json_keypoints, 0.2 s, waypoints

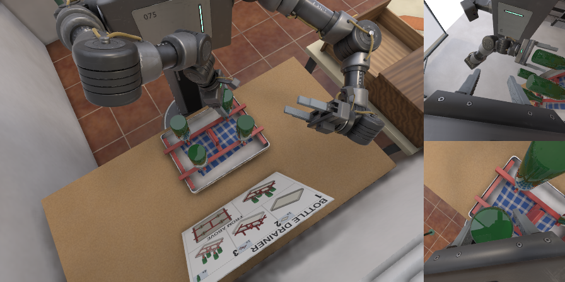R 316 91 960, 15 32 -94, 91 -41 0, 78. L 474 236 1126, -51 -83 24, -19 -17 -97, 60. Base. Camera 700 -38 1678, -34 5 -94, 30 95 -5
{"right": {"points": [298.7, 53.2, 1072.5, 271.6, 111.7, 959.9, 361.1, 70.9, 960.2]}, "left": {"points": [534.7, 335.1, 1096.5, 466.3, 229.1, 1087.0, 481.5, 242.6, 1164.5]}, "base": [0.0, 0.0, 0.000]}

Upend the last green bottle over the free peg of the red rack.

{"right": {"points": [298.5, 53.3, 1072.5, 271.6, 111.7, 959.9, 361.1, 70.8, 960.2]}, "left": {"points": [534.7, 335.2, 1096.6, 466.3, 229.2, 1087.0, 481.5, 242.7, 1164.5]}}
